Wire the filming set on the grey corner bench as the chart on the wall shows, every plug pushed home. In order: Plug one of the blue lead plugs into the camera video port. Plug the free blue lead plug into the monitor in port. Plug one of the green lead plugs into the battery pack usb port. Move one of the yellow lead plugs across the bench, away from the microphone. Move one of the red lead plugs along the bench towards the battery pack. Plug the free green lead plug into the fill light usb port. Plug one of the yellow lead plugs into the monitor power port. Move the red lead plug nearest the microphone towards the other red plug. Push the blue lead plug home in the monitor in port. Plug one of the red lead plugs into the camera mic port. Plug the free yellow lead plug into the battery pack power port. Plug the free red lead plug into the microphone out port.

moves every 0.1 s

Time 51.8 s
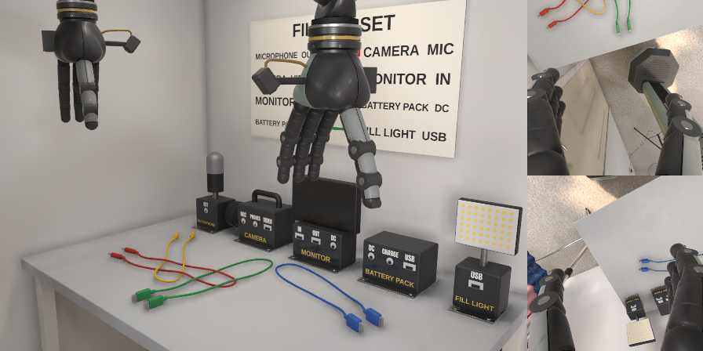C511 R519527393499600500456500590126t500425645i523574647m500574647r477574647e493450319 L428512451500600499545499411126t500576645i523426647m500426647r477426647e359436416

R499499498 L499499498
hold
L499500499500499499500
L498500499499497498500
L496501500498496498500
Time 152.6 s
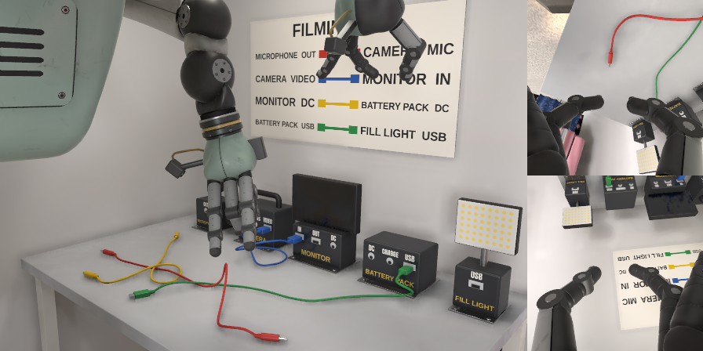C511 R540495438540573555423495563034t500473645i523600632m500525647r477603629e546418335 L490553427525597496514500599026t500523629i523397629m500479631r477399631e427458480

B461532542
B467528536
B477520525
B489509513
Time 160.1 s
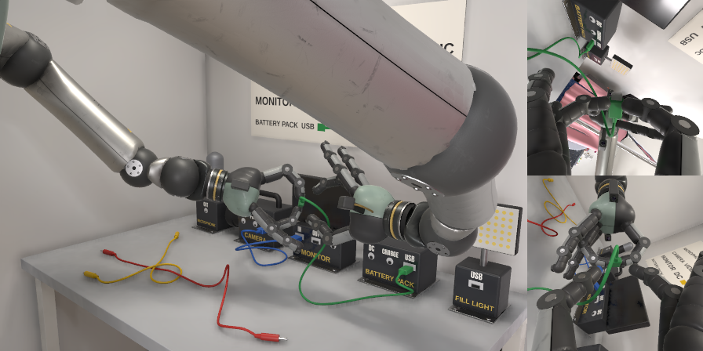C511 R523552456430504572522406527034t500473645i523600631m500525647r477603629e532506342 L518555467597520489523412541011t500517628i523421645m500488630r477422645e391488476

L499500500
L499500500
L498500500
hold
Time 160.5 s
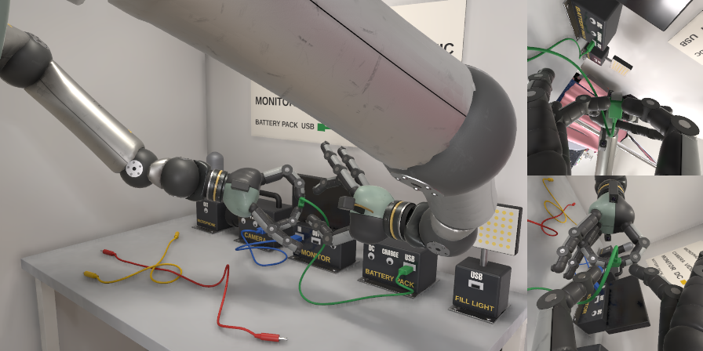C511 R523552456430504572522406527034t500473645i523600631m500525647r477603629e532506342 L518556468597520489523412541011t500517628i523421645m500487630r477422645e391488476

hold
hold
R493499506499497500500t500501500i500503498m500498500
R488499512499495500500t500503500m500495499r500499501
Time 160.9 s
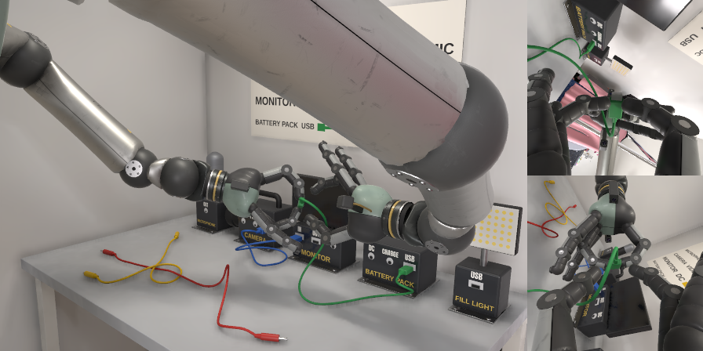C511 R521552458428504570522407528033t500473645i523601631m500524647r477603629e531506345 L518556467597520489523412541011t500517628i523421645m500487630r477422645e390489476

R487499513499496500500t500511497i500499500m500482494r500496504
R489499509t500502500i500501499m500498500r500500499
Rt500505499i500501500m500494499r500499500
Rt500497501i500502498m500508503r500502498
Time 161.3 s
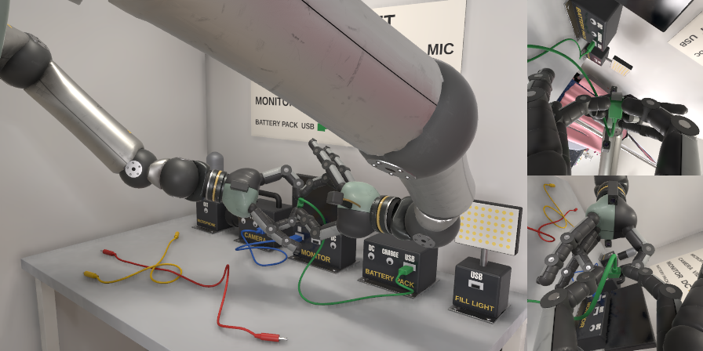C511 R518552462427505568521407529019t500479644i523603629m500516645r477601630e529505351 L517556468597520489523412541011t500517628i523421645m500487630r477422645e390489476

Rt500498501
R499499499t500499501m500502501
Rt500503501m500496501
R498499499
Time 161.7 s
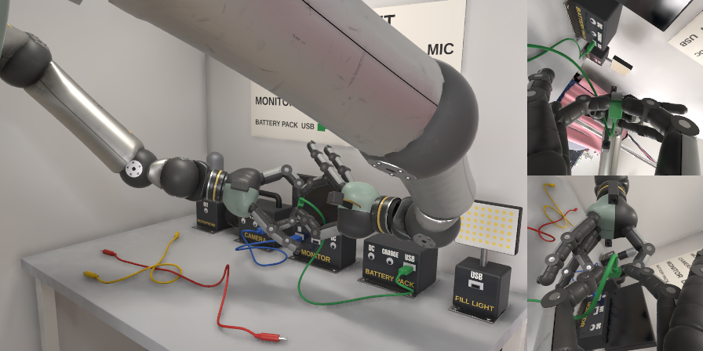C511 R518552462427505568521407529022t500479645i523598633m500518647r477603629e529505351 L518556468597520489523412541011t500517628i523421645m500487630r477422645e390488476

Rt500504500m500495500
Rt500505500m500494500
Rt500505500m500494500
Rt500505500m500499500
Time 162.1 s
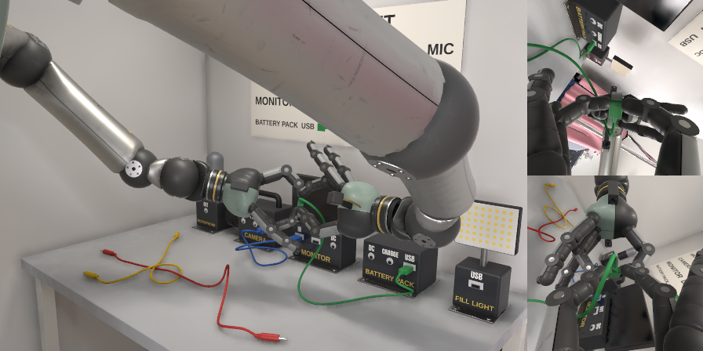C511 R518552461427505568521407529014t500482645i523598633m500515647r477602629e529505351 L518556468597520489523412541011t500517628i523421645m500487630r477422645e390488476

Rt500504498i500504496m500491496
Rt500514494i500502499m500476488r500496504
Rt500522488i500498501m500463478r500494505
Rt500525487i500495504m500461475r500494505
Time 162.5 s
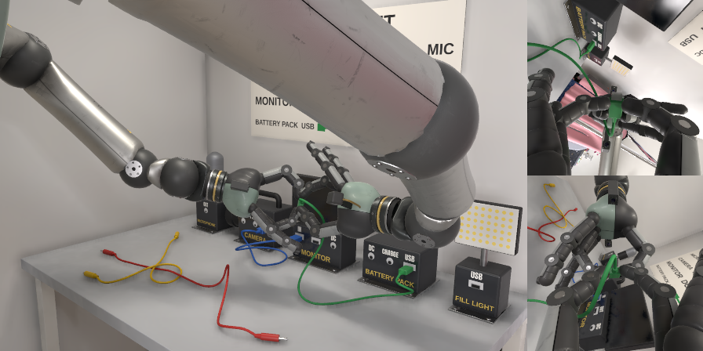C511 R518552462427505568521407529010t500484644i523597634m500513646r477598633e529505351 L518556468597520489523412541011t500516628i523421645m500487630r477422645e390489476

Rt500525487i500494505r500494505
Ri500493505r500494505
Rr500493505 Li500501500m500515490
Rr500494504
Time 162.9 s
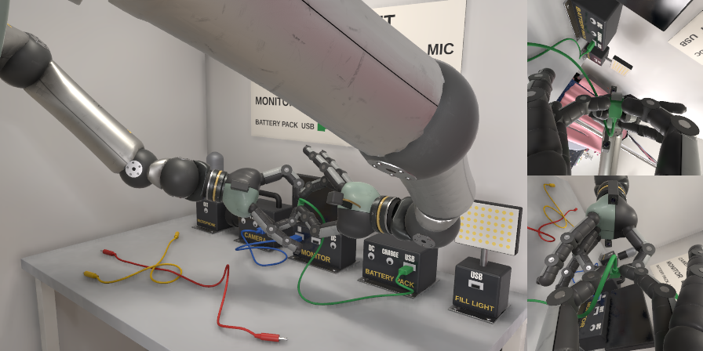C511 R518552462427505568521407529010t500485644i523590639m500513646r477591639e529505351 L518556468597520489523412541011t500516628i523422645m500487630r477422645e390489476

Ri500495503
Ri500494503r500495503
hold
Ri500495502r500495503
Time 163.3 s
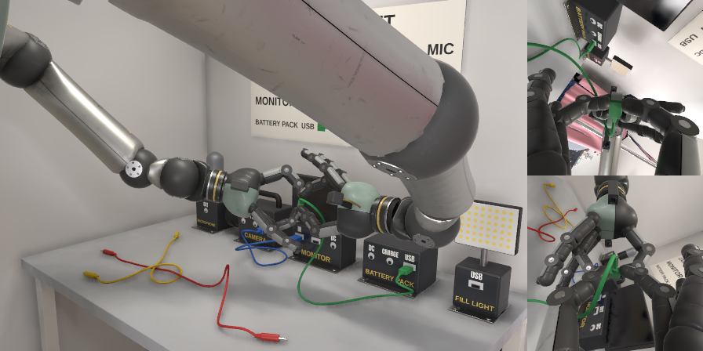C511 R518552462427505568521407529010t500485644i523584642m500513646r477586641e529505351 L518556468597520489523412541011t500516628i523422645m500487630r477422645e390489476

Ri500495502
R499499497i500495502r500497501
hold
Rr500498501
Rr500496502
hold
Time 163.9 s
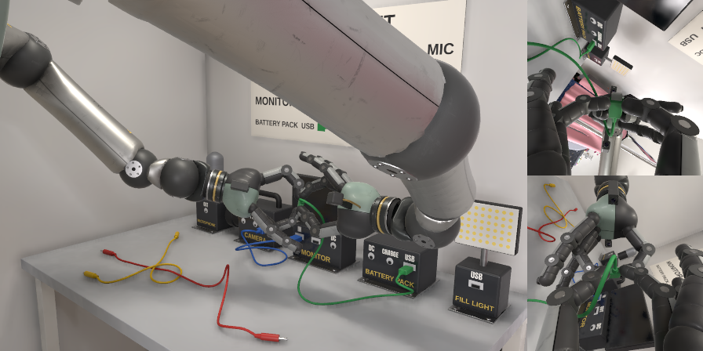C511 R518552461427505568521407529010t500485644i523578644m500513646r477582643e529505350 L518556467597520489523412541011t500516628i523422645m500487630r477422645e391489476

Lt500496498m500508495
Lt500501500m500501500
Lm500499500
Lt500501500
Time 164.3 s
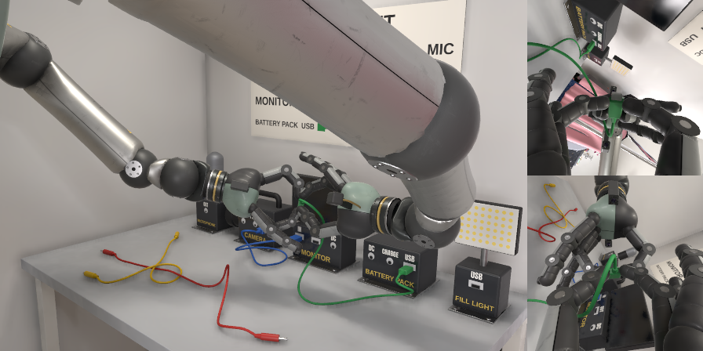C511 R518553461427505568521407529010t500485644i523578644m500513646r477579645e529505350 L518556468597520489523412541014t500518628i523422645m500486631r477422645e390489476

Lt500501500
Lt500501500m500500499
Lt500506500i500498499m500496499r500498499
Lt500508500i500487493m500491499r500488493
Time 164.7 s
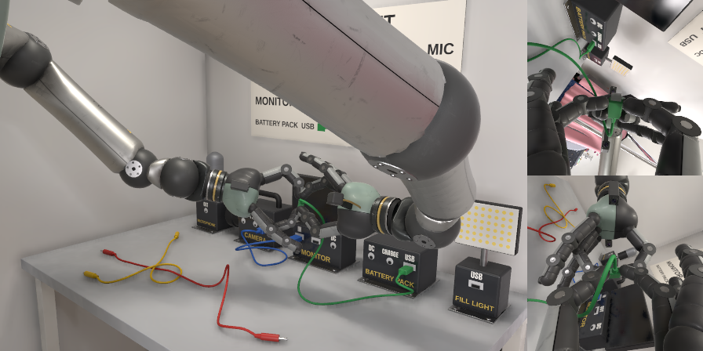C511 R518553461427505568521407529010t500485644i523578644m500513646r477579645e529505350 L518556468597520489523412541017t500519628i523422645m500484630r477422645e390489476

Lt500506501i500483491m500491500r500483491
Lt500502501i500484490m500495501r500484490
Li500488491r500487491
Li500495496m500501500r500495496
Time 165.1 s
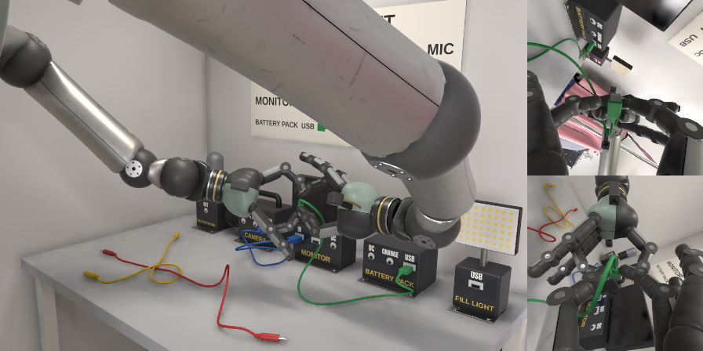C511 R518553461427505568521407529010t500485644i523578644m500513646r477579645e529505350 L518556468597520489523412541030t500524629i523405636m500477631r477405636e390488476

Lm500501500
Lr500496496
L493498499i500496496r500496497
L482495500i500496496
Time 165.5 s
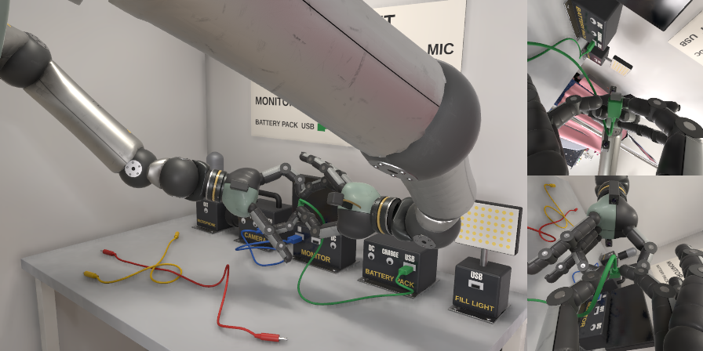C511 R518553461427505568521407529010t500485644i523578644m500513646r477579645e529505350 L517556468597520489523412541029t500524629i523401633m500477631r477401632e390488476

R506502494499501493500 L471493502499498502500r500496496e472494505
R519507484497502480500 L467492500496495506500i500498498r500498498e463492505
R530510477496503471500 L466492498491491511500
R533513474495503469500 L468493496487486516500
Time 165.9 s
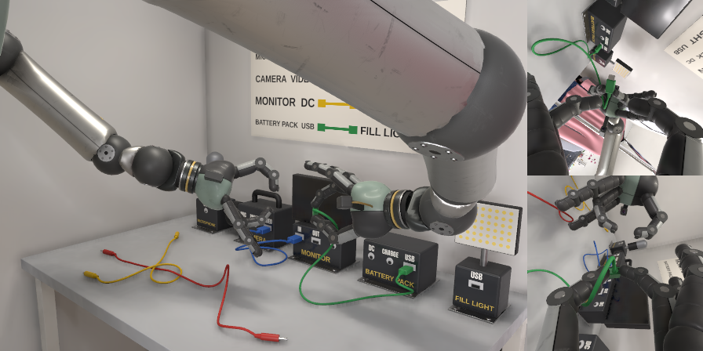C511 R526556456432525569498405532010t500485644i523578645m500513646r477579645e536499342 L503553469596529495527417549029t500524629i523403634m500478631r477397629e375483479

R533514474494503468500 L470493495485484520500i500498498
R532515475494503468500 L471494495484483522500
R531514477495503469500 L471495496484483522500
R531515477495503469500e510477482 L470495497484483522500
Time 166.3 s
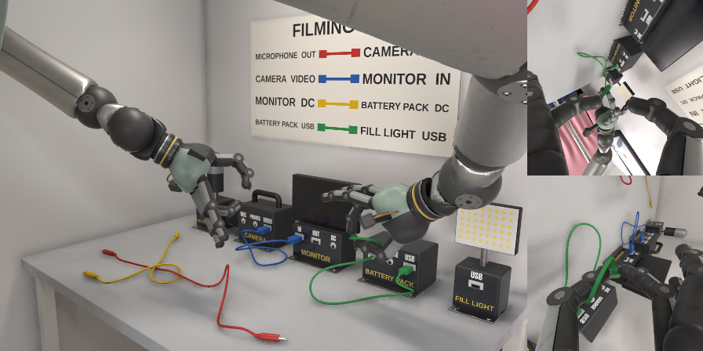C511 R539563447452555568462417540010t500485644i523578645m500513646r477579645e544487330 L492551467584554506534438571029t500524629i523405635m500478631r477397629e365472480

R531515477495504468500 L470495498484482522500i500495496
R531515476495504468500 L471495499484482523500
R531515476494504468500 L471495498484482523500i500495496
R531515477494504468500 L471495499484482523500i500496496e524471500
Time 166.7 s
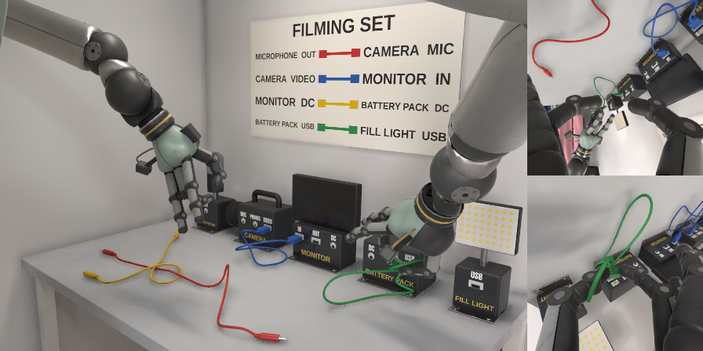C511 R555571435492577564428451549010t500485644i523578645m500513646r477579645e547481322 L477550467557582509526472592029t500524629i523401632m500478631r477397629e368461480

R530515479495503469500e501497495 L471495500484482523500i500497497
R530517479495503470500 L470495500484481524500i500497497
R527516486496503475500 L477496499487485518500
R523518493497503481500 L489499499494493509500
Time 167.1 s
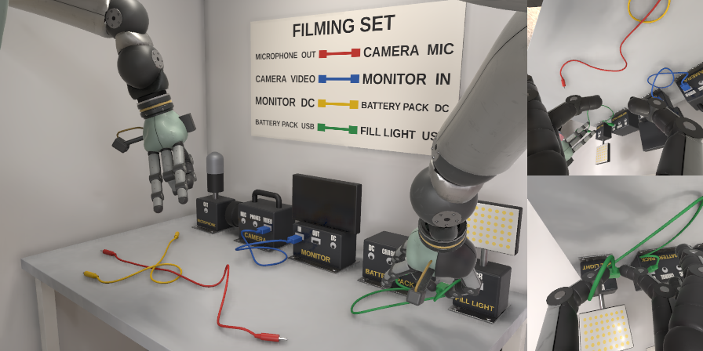C511 R569579427528577558417489555010t500485644i523578645m500513646r477579645e547481320 L465548466528596500506498600029t500524629i523401632m500478631r477397629e375452480

R520516503498502488500 L498499500498498503500
R518516511499501494500
R512513512 Li500496496
R505505506 L499500498
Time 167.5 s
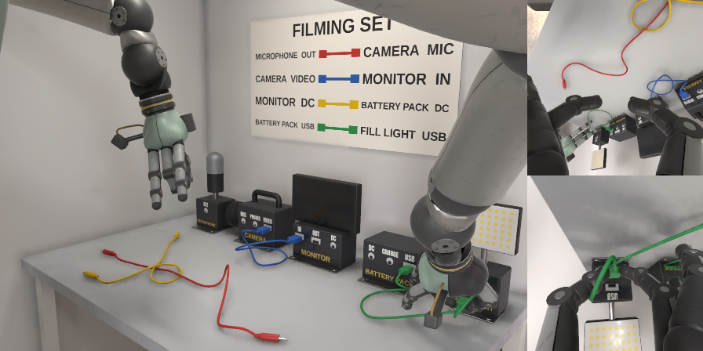C511 R577586430537574556417500556010t500485644i523578645m500513646r477579645e545486328 L464548466526597499504500600029t500524629i523401632m500478631r477397629e376452480

hold
hold
L499499499
hold
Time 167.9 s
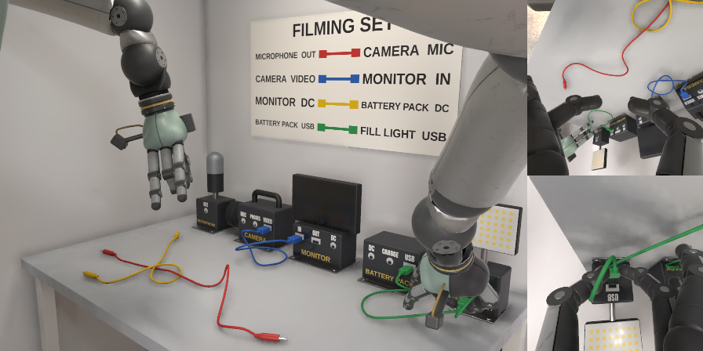C511 R577586430537574556417500556010t500485644i523578645m500513646r477579645e545486328 L464548466526597499504500600029t500524629i523400632m500478631r477397629e376452480

hold
R500500501
R500500501
hold
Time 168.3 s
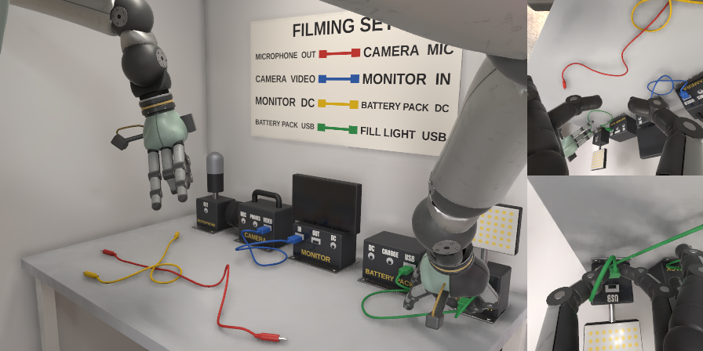C511 R578586431537574556417500556010t500485644i523578645m500513646r477579645e544486328 L464548466526597499504500600029t500524629i523400632m500478631r477397629e376452480

hold
R502494502
R505490505500499500500
R507490508
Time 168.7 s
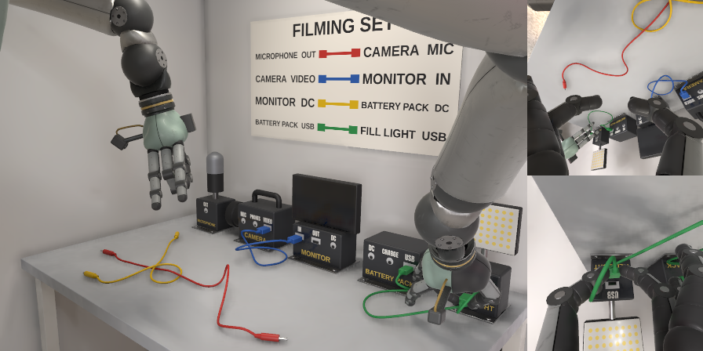C511 R578585432537574556417500556010t500485644i523578645m500513646r477579645e544486329 L464548466526597499504500600029t500524629i523400632m500478631r477397629e376452480

R506494507
R505496506
R504497505
R504498504e498499510
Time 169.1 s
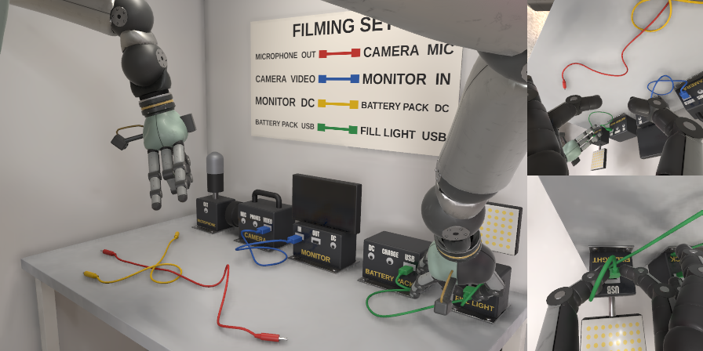C511 R581583435537574556417500555010t500485644i523578645m500513646r477579645e544485331 L464548466526597499504500600029t500524629i523400632m500478631r477397629e376452480

R504499504
R504498505
R505498506
R506498507501500500500
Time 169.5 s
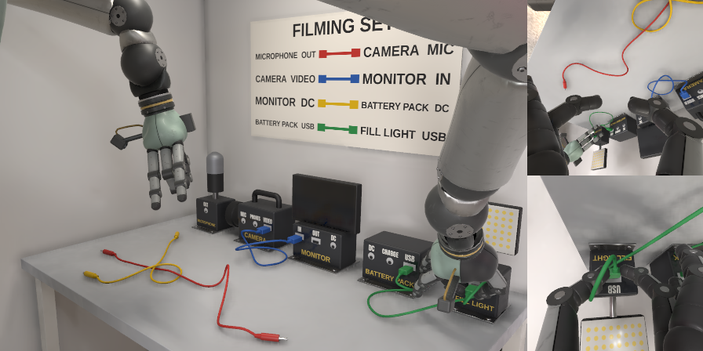C511 R583583436536575556417500555010t500485644i523578645m500513646r477579645e543485334 L464548466526597499504500600029t500524629i523400632m500478631r477397629e376452480

R507498508
R507497510
R508496511
R507497508
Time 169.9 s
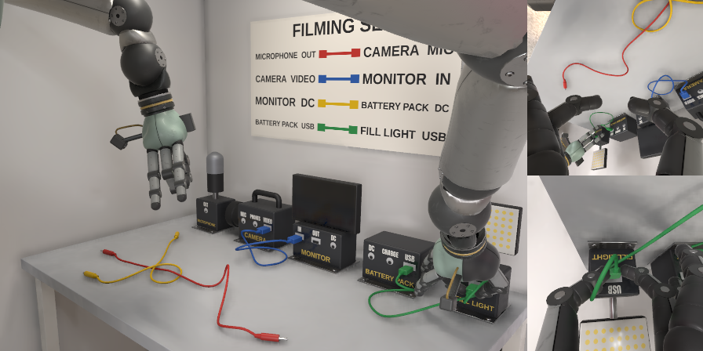C511 R584583438536575555416499555010t500486643i523578645m500513646r477579645e543486336 L464548466526597499504500600029t500524629i523400632m500478631r477397629e377452480

hold
hold
R504497505
R502497503
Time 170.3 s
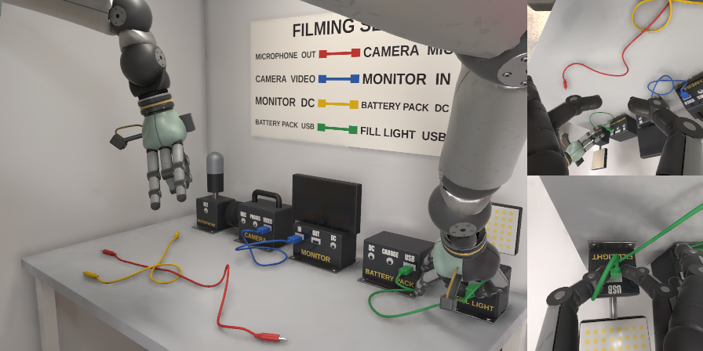C511 R584583438536575556417499555010t500486643i523578645m500514646r477579645e543486336 L464548466526597499504500600029t500524629i523400632m500478631r477397629e377452480

R501497502
R499497500
R497498498
R496498497
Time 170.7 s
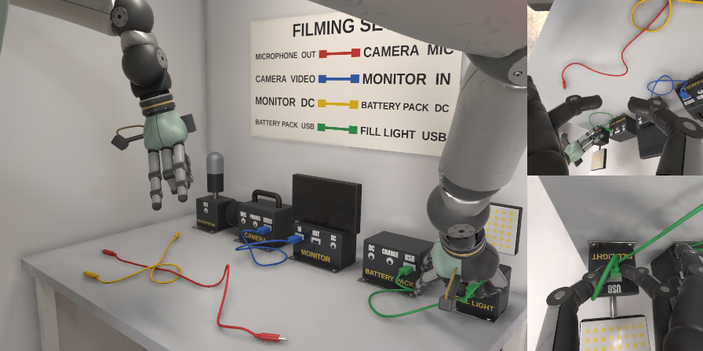C511 R584583437536574556417499555010t500486643i523578645m500513646r477579645e543486334 L464548466526597498504500600029t500524629i523400632m500478631r477397629e376452480

hold
hold
Rt500523488m500462476r500499500
Rt500512494i500506497m500475486r500505497
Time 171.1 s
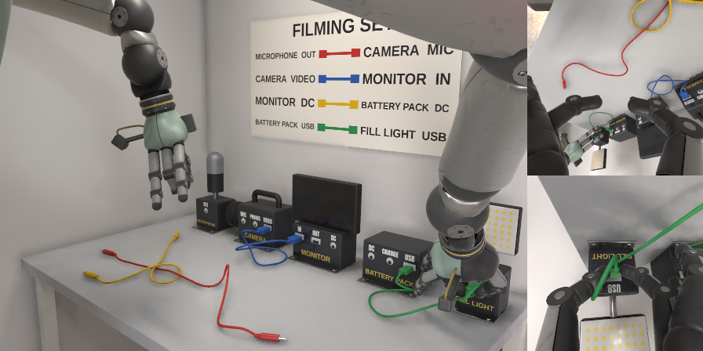C511 R584583437537574556417499555010t500485644i523578645m500513646r477578645e544486334 L464548466526597499504500600029t500524629i523400632m500478631r477397629e376452480

Rt500489501i500516491m500505499r500514492
Rt500475502i500520488m500527500r500518489
Rt500472501i500517489m500532500r500517489
Rt500475500i500511492m500527500r500512491
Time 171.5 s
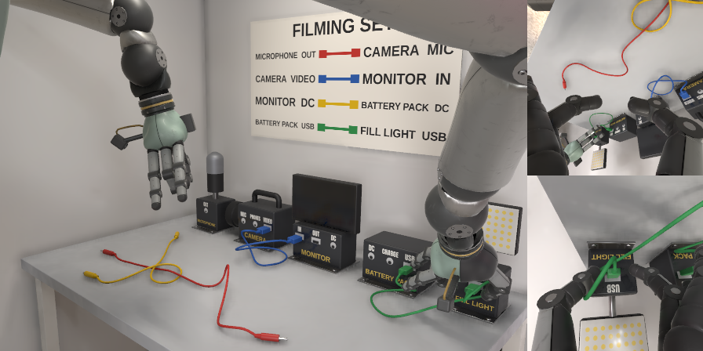C511 R583583437536574556417499555035t500473645i523595636m500525647r477592637e544485333 L464548466526597499504500600029t500524629i523400632m500478631r477397629e376452480

Rt500487500m500512500r500508494
Ri500502498m500503500
Rt500499500
hold
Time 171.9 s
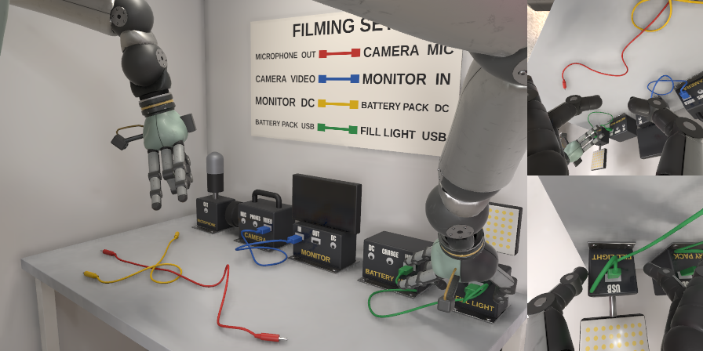C511 R583583437536574556417499555070t500455645i523602630m500544647r477602630e544485333 L464548466526597499504500600029t500524629i523400632m500478631r477397629e376452480

R500499499i500502498
R500499500i500503497
hold
hold
